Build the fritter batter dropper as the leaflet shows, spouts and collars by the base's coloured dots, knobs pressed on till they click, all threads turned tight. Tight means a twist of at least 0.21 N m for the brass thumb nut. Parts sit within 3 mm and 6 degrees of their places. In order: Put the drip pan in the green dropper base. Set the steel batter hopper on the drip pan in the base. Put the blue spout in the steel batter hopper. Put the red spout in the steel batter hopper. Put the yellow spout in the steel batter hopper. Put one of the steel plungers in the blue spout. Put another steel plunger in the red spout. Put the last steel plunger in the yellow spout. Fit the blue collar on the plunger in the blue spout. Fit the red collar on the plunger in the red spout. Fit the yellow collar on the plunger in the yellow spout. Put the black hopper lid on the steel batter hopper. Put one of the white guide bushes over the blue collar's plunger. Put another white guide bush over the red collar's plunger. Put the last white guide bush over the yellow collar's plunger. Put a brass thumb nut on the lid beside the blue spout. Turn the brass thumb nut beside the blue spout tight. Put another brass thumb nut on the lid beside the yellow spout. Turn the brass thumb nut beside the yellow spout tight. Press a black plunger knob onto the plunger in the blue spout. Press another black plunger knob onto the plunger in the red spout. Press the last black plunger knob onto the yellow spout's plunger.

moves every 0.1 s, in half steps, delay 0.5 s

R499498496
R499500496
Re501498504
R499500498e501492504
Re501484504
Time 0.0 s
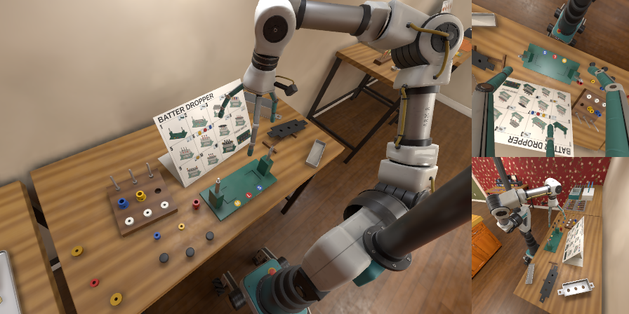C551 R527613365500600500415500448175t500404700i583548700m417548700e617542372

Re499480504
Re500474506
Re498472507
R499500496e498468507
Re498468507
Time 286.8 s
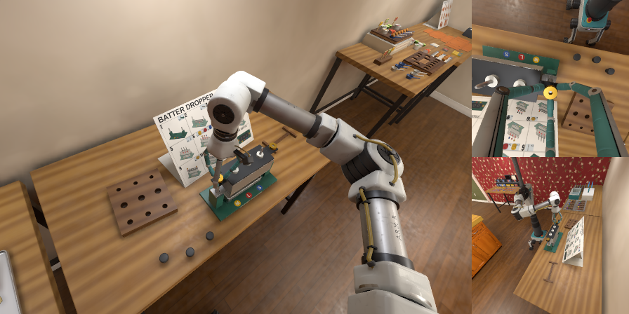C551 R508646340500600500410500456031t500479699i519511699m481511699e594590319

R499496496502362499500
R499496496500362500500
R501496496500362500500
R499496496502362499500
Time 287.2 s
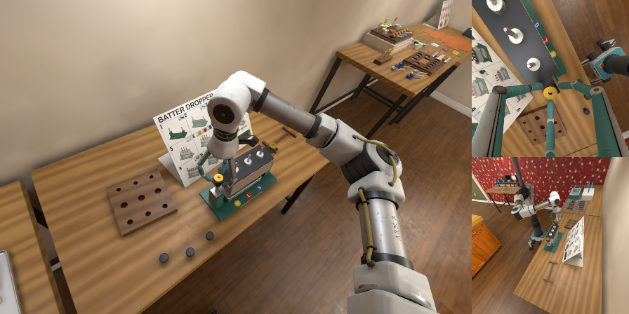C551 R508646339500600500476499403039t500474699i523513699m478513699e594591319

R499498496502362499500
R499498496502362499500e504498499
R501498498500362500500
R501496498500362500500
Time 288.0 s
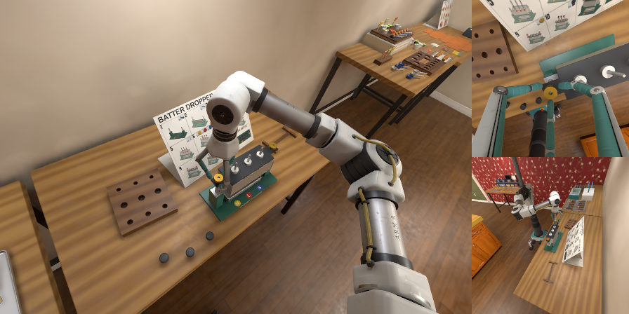C551 R508646340500600500600500493039t500474700i523513699m477513699e593591319

R501496498502362499500
R501496496500362500500
R501496496500362500500
R499498498500362500500
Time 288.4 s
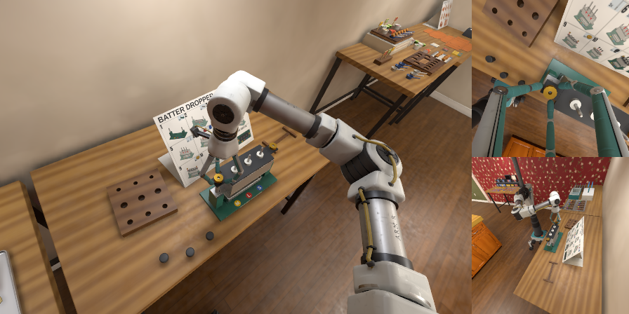C551 R508646339500600500570500572039t500474700i523513699m477513699e594591319

R499498498502362499500
R499498496502370499500
R499498496500410500500
R501496496500456500500
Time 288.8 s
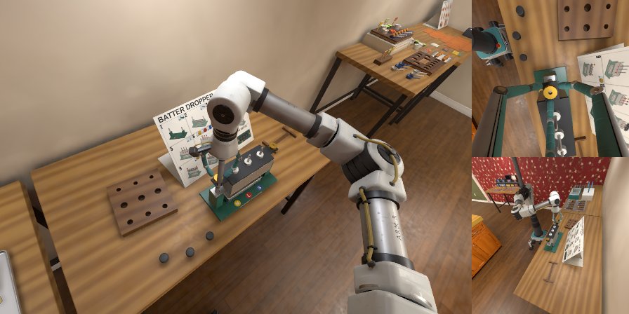C551 R508646339500600500490500600039t500474700i523513699m477513699e594590319

hold
hold
hold
R499498498500502500500t500503500i498499500m502499500
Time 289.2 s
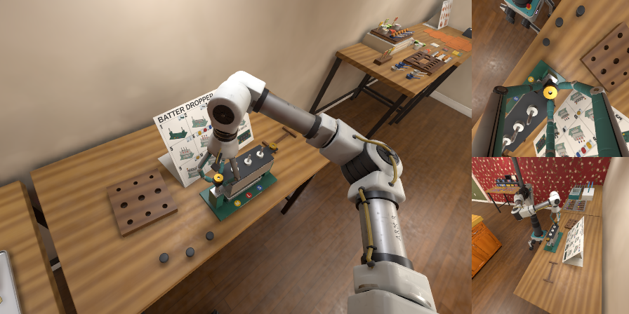C551 R508646340500600500420499559039t500474700i523513699m477513699e594591319

R499498498500504500500t500506500i496498500m504498500
R499498496500506500500
R499496496500506500500t500506500i496498500m504498500
R499496496500510500500i496498500m504498500
R499496496500520500500t500501499i496498500m504497500
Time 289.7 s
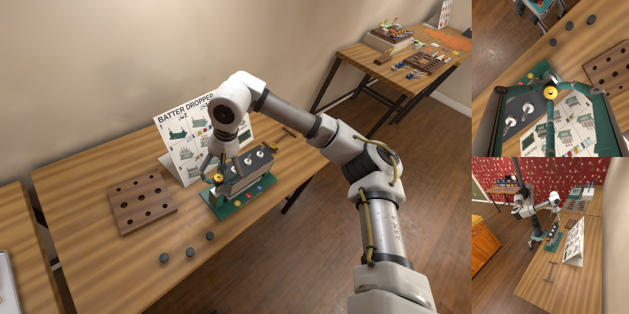C551 R508646339499600500414500550039t500474700i523513699m477513699e594591319

R499498496500538500500t500504498i497498499m503498499
R499498496500560500500t500510497i490495497m509494497e504492499
R501498498500588500500t500515496i484492494m515491494
R499496498500614500500t500511497i489495496m510493496
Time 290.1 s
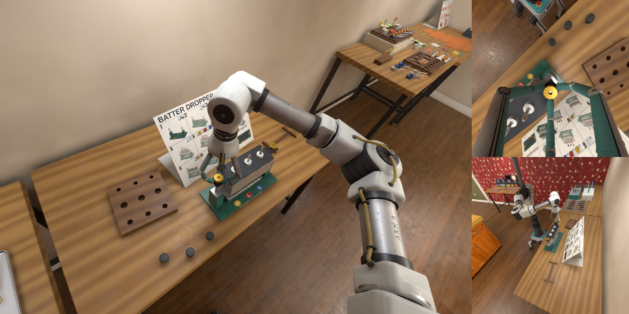C551 R508646339500600500415500553029t500480700i519511699m481511699e594591319

R499496498500628500500t500510497
R499496498500634500500m509492496
R499496498500634500500i488494496m510492496
R499498498500634500500t500512496i486494495m512491495
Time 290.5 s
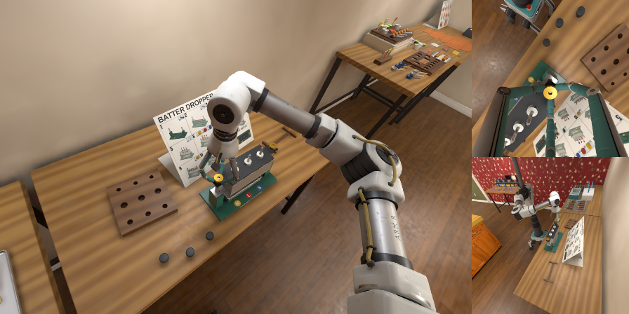C551 R508646339500600500429500570025t500481699i517509699m484510699e594591319

R499498498500636500500t500511497i488495496m510492496
R501496498500636500500t500512496i487494495m512491495e506494498
R501496498500636500500t500510497i489494496m511492496
R501496498500634500500i490495496m510493496
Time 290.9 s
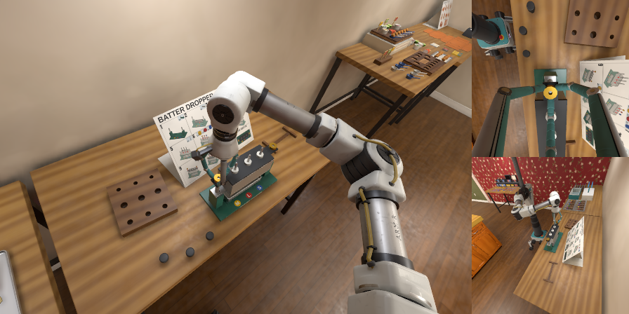C551 R508646339500600500496500600024t500482699i517509699m484510699e594590319

R501496496500634500500
R501498496500634500500
R501496496500636500500
R501496496500636500500
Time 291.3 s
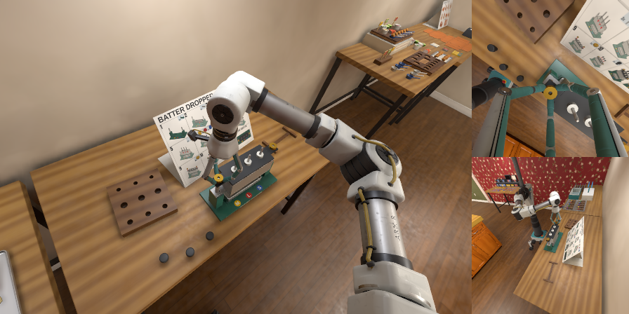C551 R508646339500600500573500569024t500482699i516509699m484510699e593591319

R501496496500634500500
R501496496500634500500e504494499
R501496496500634500500
R501496496500636500500
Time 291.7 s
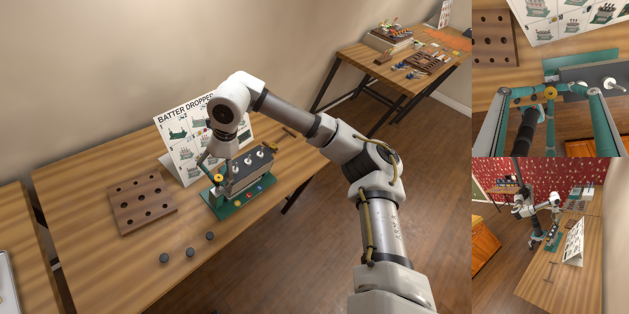C551 R508646339500600500600500491024t500482699i516509699m484510699e594590319

R499496496500636500500
R499496496500636500500
R499496496500634500500
R499496496500634500500t500509498i489494497m509491496
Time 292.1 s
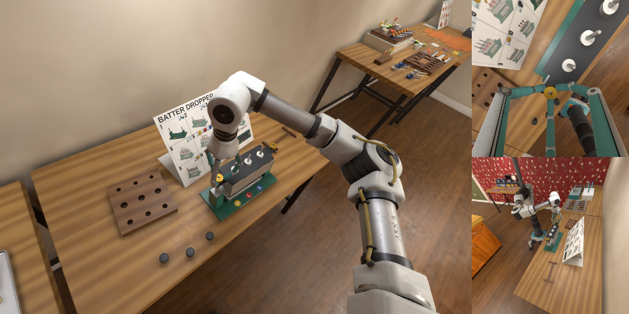C551 R508646340500600500559500419024t500482699i516509699m484510699e594591319

R499496496498634501500
R499496496498634501500e504496499
R499496498500636500500
R499496498500628500500
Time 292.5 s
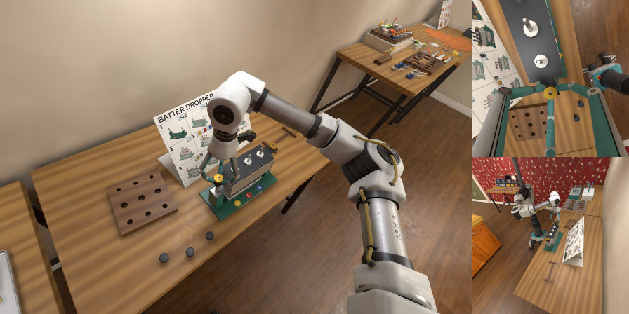C551 R508646340500600500478500402024t500482699i516509699m484510699e594590319

R499498496500588500500
hold
R499496498500512500500
hold
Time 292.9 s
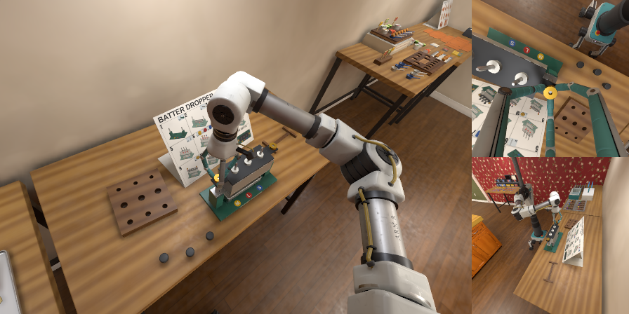C551 R508646339500600500412500452024t500482699i516509699m484509699e594591319

hold
R501498498501496502500t500507498i492496497m507494497
R501496498501490502500t500502499i497499499m502498499
R501496498502476499500t500499500i501500500m499500500
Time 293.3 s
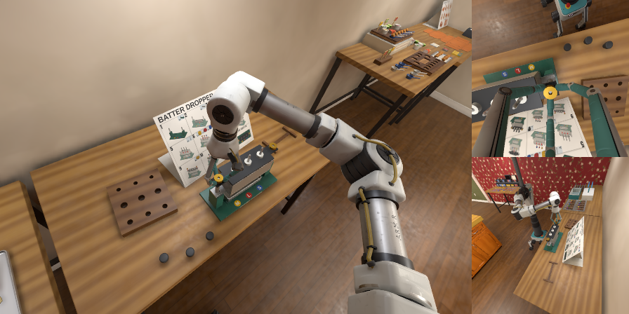C551 R508646339500600500400500509024t500482699i516509699m484509699e593590319

R499496496502458499500t500499500i501500500m499501500
R499498496502424499500t500498500i501500500m498501500
R501498496500392500500t500498500i502501500
R501498498500370500500t500494500i505503500m495503500
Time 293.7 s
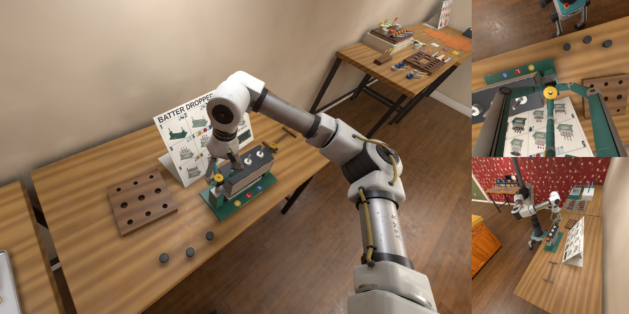C551 R508646339500600500400500509024t500481699i516509699m484509699e594590319

R499496498500364500500m496502500e504496499
R499496496502362499500
R499496496502362499500m499501501
R501498496502362499500
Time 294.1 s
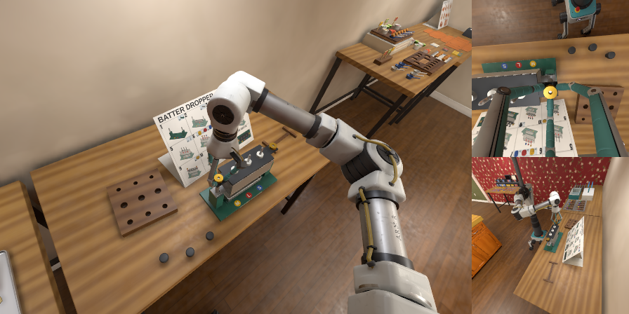C551 R508646340500600500401500484029t500479700i518510699m482510699e594590319

R501498498502362499500
R501498496502362499500
R499496496502362499500
R499496496500362500500e502496499
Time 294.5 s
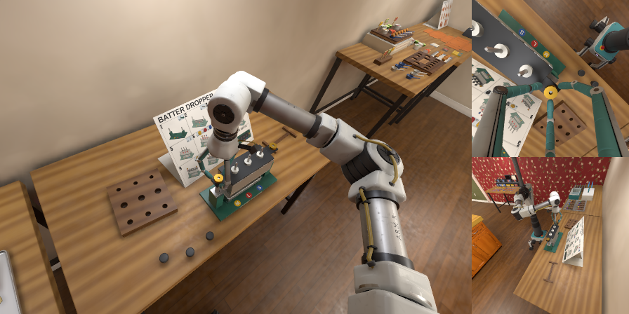C551 R508646340499600500446499416039t500473700i523513699m478513699e594590319

R499498498500362500500
R501498498502362499500
R501498496502362499500
R501496496502362499500
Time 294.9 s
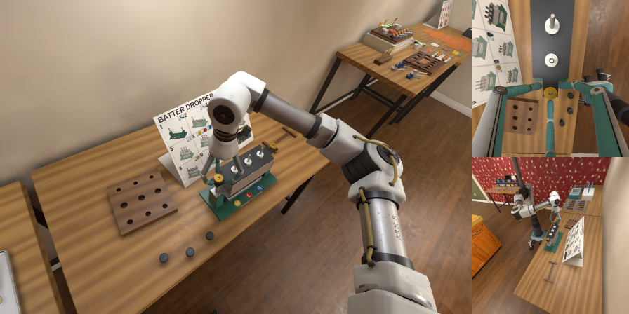C551 R508646340500600500529500404040t500473700i523513699m477513700e594591319

R499496496500362500500
R499496496500362500500e502498499
R499498498500362500500
R499498498502362499500
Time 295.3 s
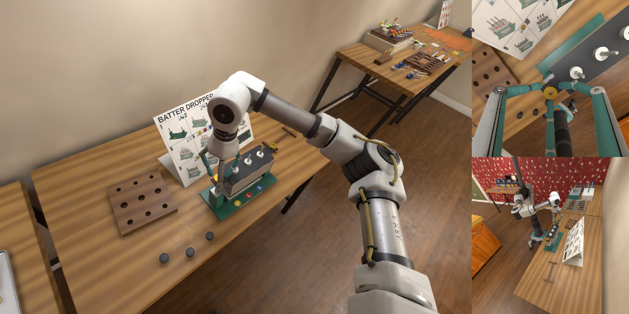C551 R508646340499600500592500461040t500473700i523513699m477513700e594590319

R501498496502362499500
R501496496502362499500
R499496496500362500500
R499496498500362500500e504496499
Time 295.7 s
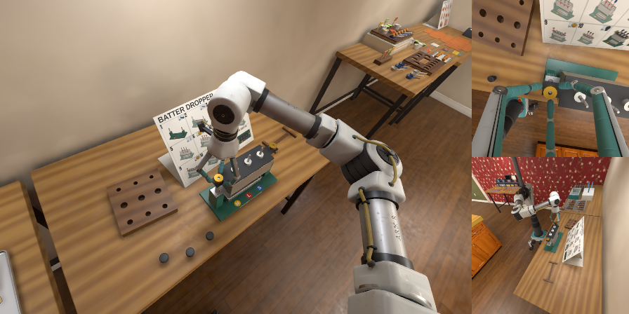C551 R508646339500600500589500545040t500473700i523513699m477513700e594591319

R499498498500362500500
R501498498502362499500
R501498496502370499500
R501498496502410499500
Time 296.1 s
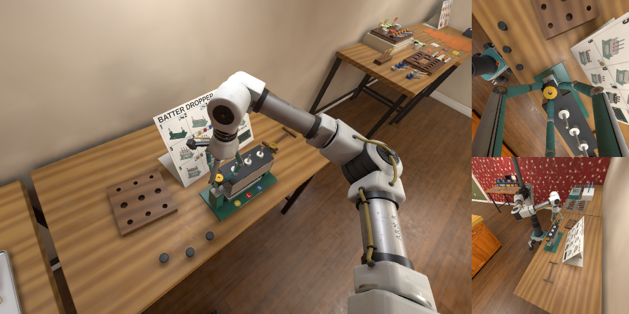C551 R508646340500600500523500597040t500473700i523513699m477513700e594591319

R499496496500456500500
hold
hold
hold
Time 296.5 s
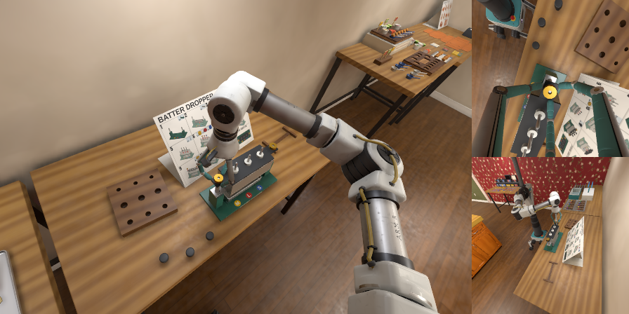C551 R508646340499600500440500580040t500473700i523513699m477513700e594590319

Rt500503500i498499500m503498500
R501498496500504500500t500505500i496498500m505497500
R501498496500506500500t500505500m505497500
R499498496500506500500t500505500i496498500m505497500
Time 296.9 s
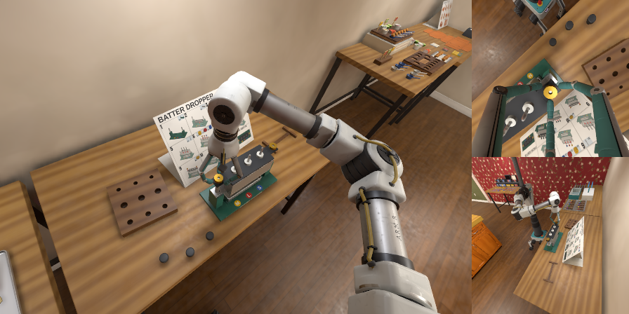C551 R508646340499600500414499550040t500473700i523513699m477513700e594591319

R499496498500510500500t500505500i496498500m504498500
R499496498500520500500i496498500
R499498496500538500500t500503499i498499499m504498498
R499498496500560500500t500507497i492496497m509494496
R499498496500590500500t500512496i486493495m514490494
